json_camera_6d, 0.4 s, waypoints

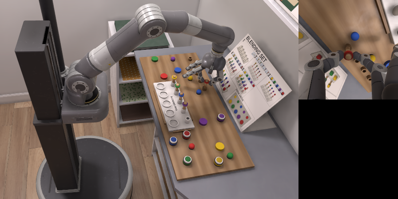R 299 -98 1510, -11 66 74, -91 -36 19, 20, tips 0 -23 176, 30 115 165, 0 21 178, -30 117 163. Base. Camera 1098, 7 -68 -73
{"arm": {"position": [0.299, -0.098, 1.510], "rotation": [-0.390, 0.657, -0.645, -0.915, -0.357, 0.190], "gripper": 0.020, "thumb": [0.000, -0.023, 0.176], "index": [0.030, 0.115, 0.165], "middle": [0.000, 0.021, 0.178], "ring": [-0.030, 0.117, 0.163]}, "base": [0.000, 0.000, 0.000]}

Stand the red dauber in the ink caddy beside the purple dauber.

{"arm": {"position": [0.299, -0.105, 1.501], "rotation": [-0.390, 0.657, -0.645, -0.915, -0.357, 0.190], "gripper": 0.005, "thumb": [0.000, -0.011, 0.171], "index": [0.030, 0.105, 0.171], "middle": [0.000, 0.004, 0.171], "ring": [-0.030, 0.104, 0.172]}, "base": [0.000, 0.000, 0.000]}
